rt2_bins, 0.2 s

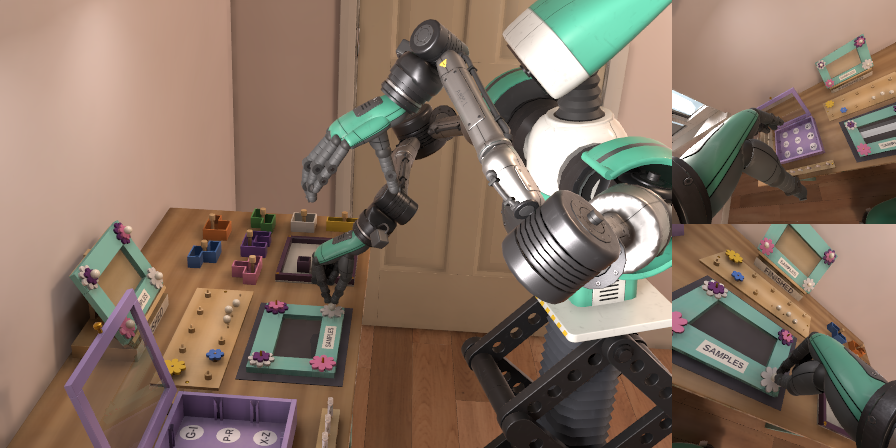R 397 -174 847, 3 0 -100, 96 -28 3, 0, tips 15 40 125, 17 52 126, 7 43 74, -10 40 65, -21 39 59. L 419 125 1188, 0 0 -100, -100 0 0, 96, tips 15 12 123, 21 -106 124, 4 -106 125, -13 -107 122, -28 -104 102. Camera 616 1190 1617, -15 -90 -41, -99 15 2

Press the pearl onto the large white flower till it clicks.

0 127 128 122 128 128 128 255 128 128 128 128 128 128 128 128 127 128 128 127 128 128 127 128 128 128 128 128 128 0 128 128 128 128 128 128 128 128 128 128 128 128 128 128 128
